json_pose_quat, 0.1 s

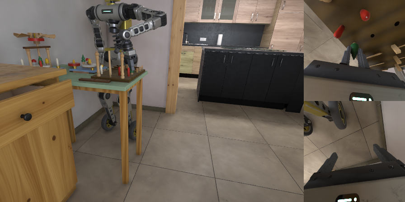R -143 -290 469, -7 5 -100, 6 -100 -5, 110. L 355 400 839, -18 10 -98, -50 -87 0, 20. Base. Camera 1265 1021 1032, -83 -42 -36, -47 88 4
{"right": {"position": [-0.143, -0.290, 0.469], "rotation": [0.024, -0.999, -0.030, 0.036], "gripper": 0.110}, "left": {"position": [0.355, 0.400, 0.839], "rotation": [0.025, -0.961, 0.255, 0.102], "gripper": 0.020}, "base": [0.000, 0.000, 0.000]}

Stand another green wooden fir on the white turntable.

{"left": {"position": [0.355, 0.400, 0.845], "gripper": 0.000}}
